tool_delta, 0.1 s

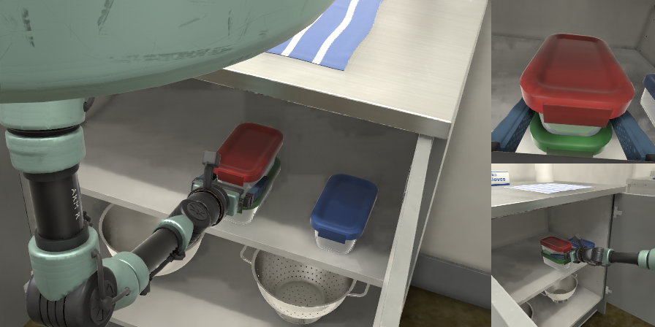R 28 770 1005, 37 27 89, 93 -1 -38, 80. Camera 1376, 3 59 80, 100 -5 0

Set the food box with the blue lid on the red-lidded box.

R500501496
